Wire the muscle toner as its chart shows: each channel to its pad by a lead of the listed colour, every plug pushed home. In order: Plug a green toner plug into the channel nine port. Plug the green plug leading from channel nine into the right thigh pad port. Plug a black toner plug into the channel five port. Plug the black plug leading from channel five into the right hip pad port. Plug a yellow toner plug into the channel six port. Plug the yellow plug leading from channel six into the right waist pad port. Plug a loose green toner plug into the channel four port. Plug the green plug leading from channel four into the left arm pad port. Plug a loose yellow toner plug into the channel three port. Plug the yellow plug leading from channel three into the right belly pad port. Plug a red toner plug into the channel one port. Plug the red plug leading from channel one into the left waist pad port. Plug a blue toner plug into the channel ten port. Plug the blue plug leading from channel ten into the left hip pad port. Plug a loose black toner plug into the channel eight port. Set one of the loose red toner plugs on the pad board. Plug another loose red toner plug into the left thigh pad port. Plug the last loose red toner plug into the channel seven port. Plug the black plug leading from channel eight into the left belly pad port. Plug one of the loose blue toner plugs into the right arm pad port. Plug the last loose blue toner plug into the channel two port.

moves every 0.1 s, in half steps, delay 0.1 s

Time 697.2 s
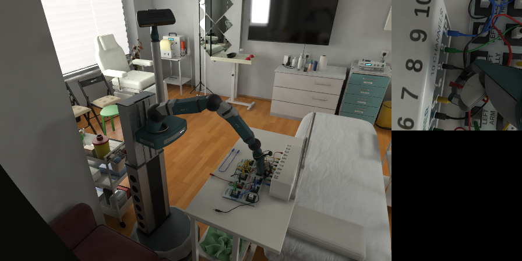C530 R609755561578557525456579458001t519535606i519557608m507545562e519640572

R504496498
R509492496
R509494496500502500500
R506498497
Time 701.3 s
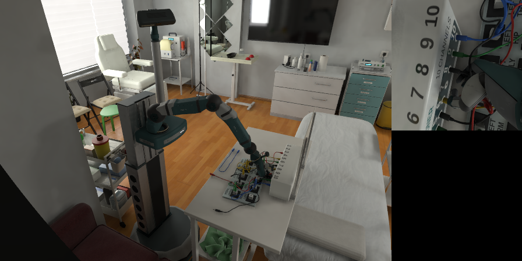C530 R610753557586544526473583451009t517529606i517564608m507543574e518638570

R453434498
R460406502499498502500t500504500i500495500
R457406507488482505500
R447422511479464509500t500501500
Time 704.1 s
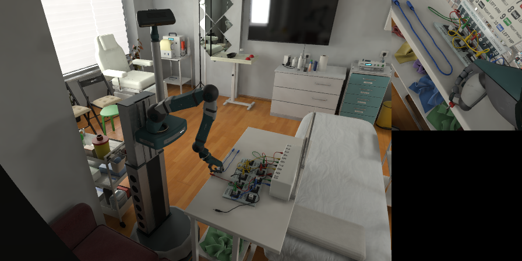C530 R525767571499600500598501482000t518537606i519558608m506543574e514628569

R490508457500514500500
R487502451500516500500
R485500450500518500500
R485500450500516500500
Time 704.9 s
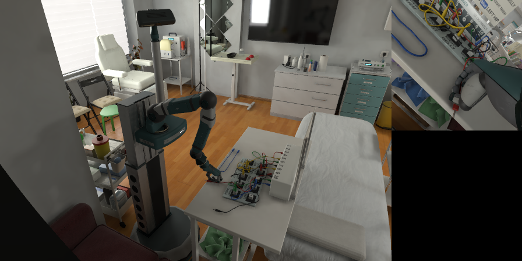C530 R521768551500600500592500460000t518537606i518558607m506543574e510629552

R503500446499514502500
R502500445500514500500
R502500445500514500500
R501496450500512500500t500493500i499507501
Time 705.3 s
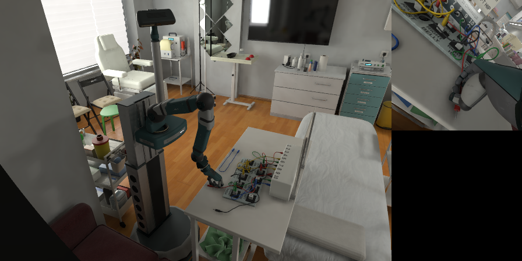C530 R522768540500600500587500451000t518537606i518558607m506543574e506628545

R498480467i499508501
R497462485i499506500
R496470495500500500500i500501499
hold
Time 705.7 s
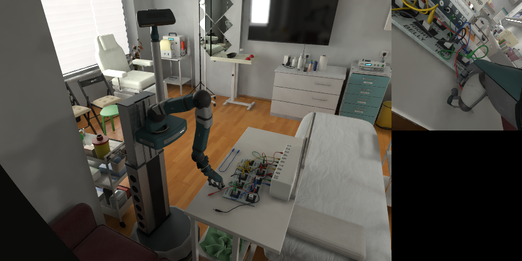C530 R522762536500600500585500448009t518530606i517565608m506543574e502622543

R500500500500500500500i500499500
hold
hold
R498482503
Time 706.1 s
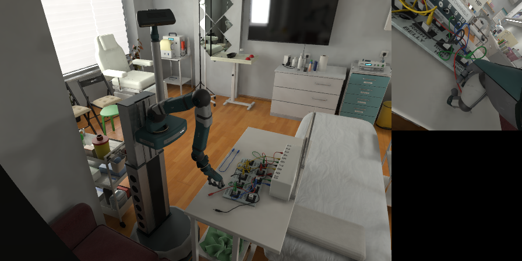C530 R522762536500600500585500448009t518530606i518564608m506543574e502622544

R499468506500498500500
R499476506
R500492504
hold
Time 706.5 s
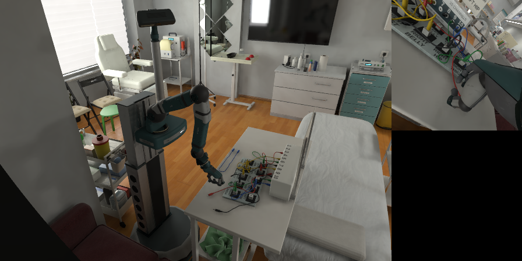C530 R522758537500600500586500449009t518530606i518564608m506543574e500617545

hold
hold
R488492484505516496500
R476484465510534490500
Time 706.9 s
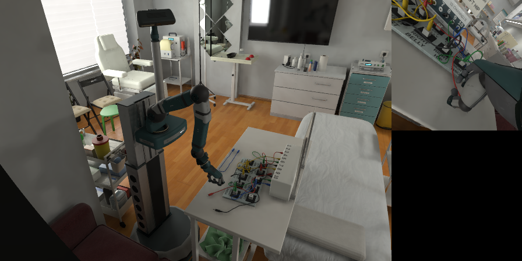C530 R521757536501600501584500445009t518530606i518564608m506543574e499617544

R462476450516550484500
R453474445518558481500
R452480447516556479500
R458492457514546483500
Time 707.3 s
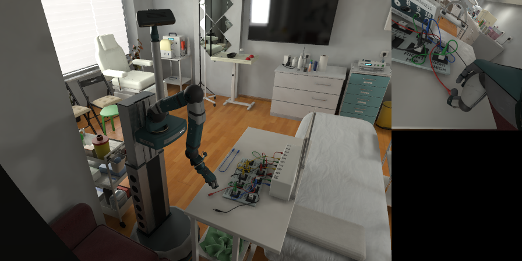C530 R513752526517598511556499417009t518530606i518564608m506543574e491614536

R474514473508528491500
R488530489
R496522495500502500500
R499508497
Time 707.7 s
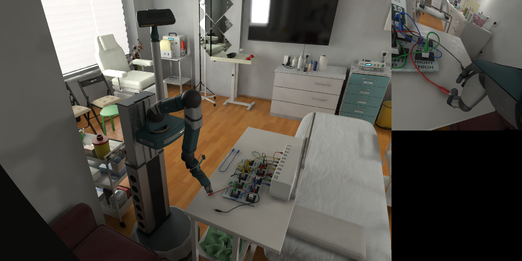C530 R510756522523597512545500411009t518530606i518564608m506543574e491619532

hold
hold
hold
R509518505500496500500
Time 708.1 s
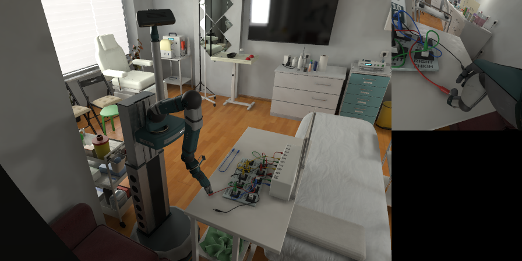C530 R510756522523597512545500411009t518530606i518564608m506543574e491619531

R518534508500494500500
R523542509500494500500
R518544508500494500500
R510538506
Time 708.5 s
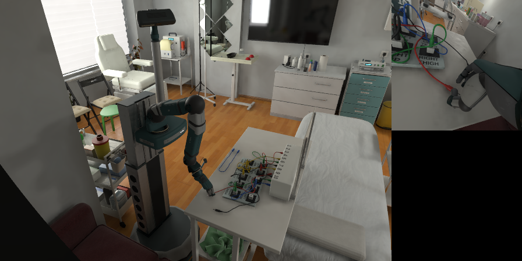C530 R514765524522597513549500413009t518530606i518564608m506543574e496628531

R503530502t500504500i501496500
R500518500t500502499i500498499
Rt499503500i500497500
Rt499500500i500499500
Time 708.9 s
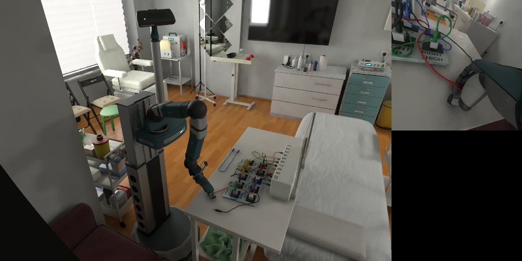C530 R514768524522597513550500413005t518532605i518562607m506543574e497631530

Rt500502500i501497500m500500498
Rt500504499i501496499m500500497
R499504502499498502500t500504499i500496499m500500497
R501504503495486509500t500504499i500496499m500500497
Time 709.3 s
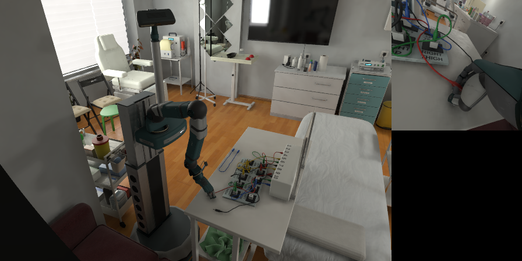C530 R514768524522597513550500413001t518535604i519559606m506543571e497631530

R502504501488474516500m500500497
R502502501483464522500
R502502501479456525500t499503500m500500497
R502502501477454524500
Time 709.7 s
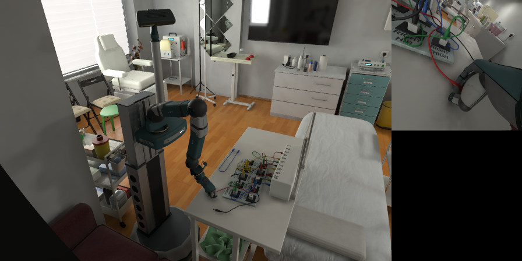C530 R514768524506600504570499429000t519535605i519558606m507543568e497629532

R502502501475454523500i500497500m500500497
R502502501473452519500t500502500i500498501m500500497
R501504503471452518500t500501500i500499501m500501498
R501504503470454515500i500500501m500501500
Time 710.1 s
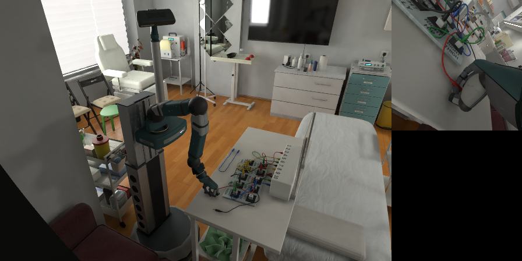C530 R514768523493598484590499456001t518535606i519558606m507544564e499628534

R501504503469454514500t500501500m500501502
R501506503465456512500t499500500i500500501m500500503
R498506503463458508500i500500501m500499504
R498506503462462506500t500499500i500501501m500499504
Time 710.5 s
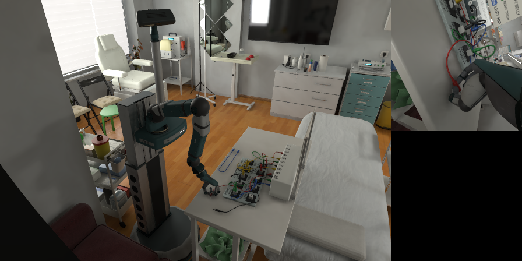C530 R514767523495590458599499487001t517535605i518559607m507544567e501631535

R499506502466468503500t501500500i500500501
R497506501477480503500t501503499i500498500
Rt501505498i501496499m500501498
R498506499m500500497
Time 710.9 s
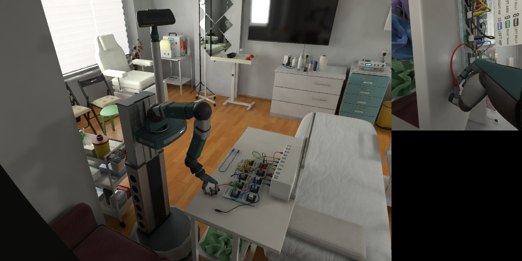C530 R515767522501582443600500502001t518535605i518559606m507543569e503636535

R498504499m500500497
R498490499m500500497
R497472501
R498460499t500504499m500500497
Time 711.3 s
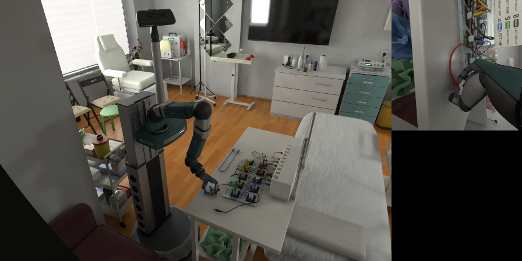C530 R515764522501582443600500503001t518535605i519558607m507544565e502633536

R498460499t500502500i500498500m500501498
R498476499i500499500m500501500
Rm500500502
Ri500498499
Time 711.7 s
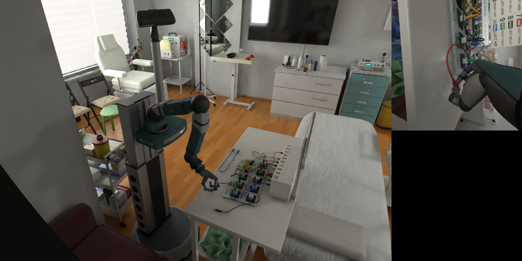C530 R514759522501582443600500503001t518535606i519559607m507545564e501627537

Rm500500502
hold
hold
R500474500t501504498i501496498
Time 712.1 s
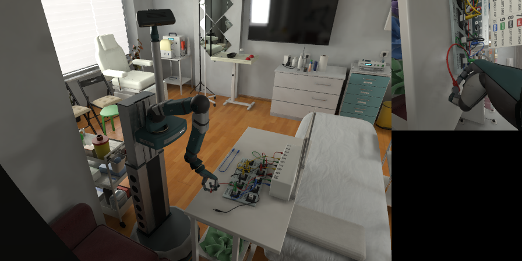C530 R514759522501582443600500502001t518535606i518559607m507544566e501627537

R503448499t501506498i501495498m500500498
R506430501500498500500t501506497i501495498
R512424503498496499500m500500497
R532420505496490500500
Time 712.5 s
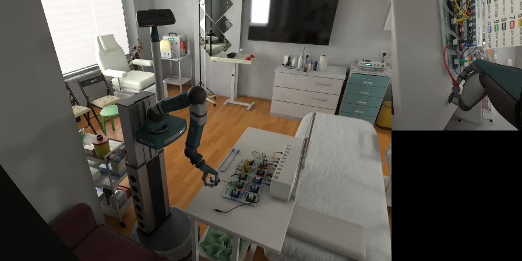C530 R516745523502582442600500504001t518536606i519558607m507544564e495612542

R552420509495484501500t500505497m500501499
R564420516492480502500
R571420520490478501500
R572422523489478498500
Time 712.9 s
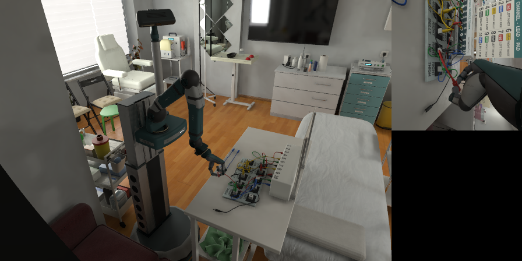C530 R529728525510578438598502518001t518536606i519558607m507545563e486596555

R571422525489478498500t501506497i501494497
R570420527486476496500t501507497i501493497
R567416527482476494500t501506497i501494497m500500499
R565418528481476493500t501507497i501493497
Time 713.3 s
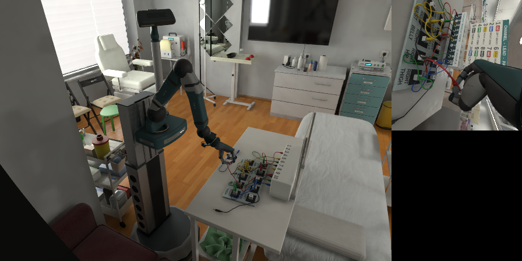C530 R544710530522571433594503534001t518536606i519558607m507545563e478587565

R564416525479476492500t501509496i501492496
R562414524476476489500t501510495i501491495
R561414526473476487500t502511494i502490495
R559414530473478487500t501513493i502489494
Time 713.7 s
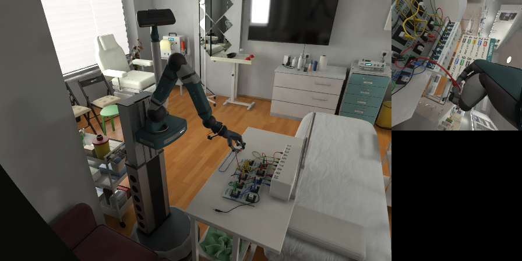C530 R558692535539556427587504549001t518536606i519558607m507545562e470582572

R559414530473478487500
R553416528475480488500i502488494
R549416526476484489500
R543416525481486489500
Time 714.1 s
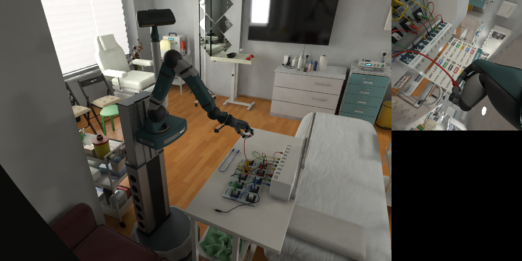C530 R570673540554538425580507560000t518536606i518557608m507545562e465580576

R540416523484488491500
R532418521485490494500
R527422518487492495500
R523424516491492495500
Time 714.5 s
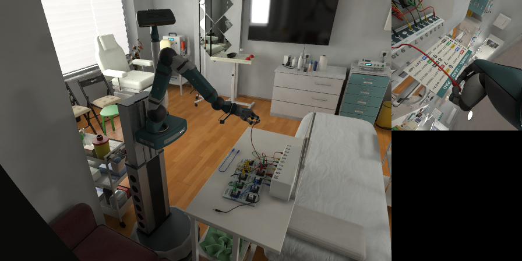C530 R577655545561527425575510565000t517536606i518557608m507545562e459577579

R521424512493494496500
R516428509494496499500t502511494i502490494
R513430510496496500500t501508496i501493496
R511432509t501506497i501495497
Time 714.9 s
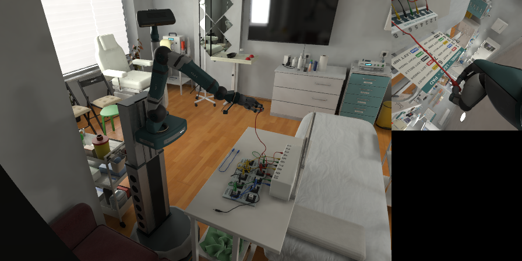C530 R581639547564523426573512567000t518536606i518557608m507545562e452576580

R510432506498498499500
R509434505496498500500
R509434505
R509432505497498501500
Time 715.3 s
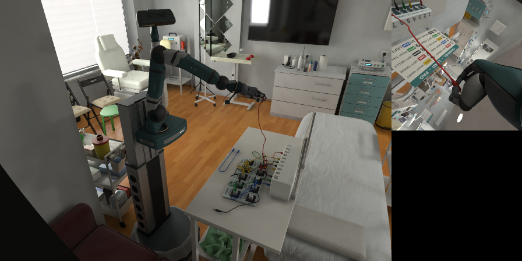C530 R583624548565521427572514568001t518536606i518558608m507545562e448575581

R509434505497498501500
R509434505497498501500
R510434506497498501500i501494497
R510434506498498499500
